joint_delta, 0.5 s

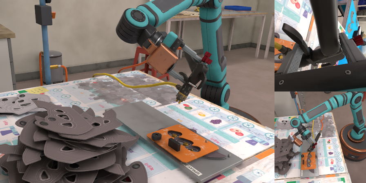R joints 3 21 83 53 101 -29, 796 142 217, -29 80 -53, -26 47 85, 69. Base. Camera 1594 471 464, -78 -51 -36, -56 83 4

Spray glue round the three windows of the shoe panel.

R506525477604586623499 B500500500
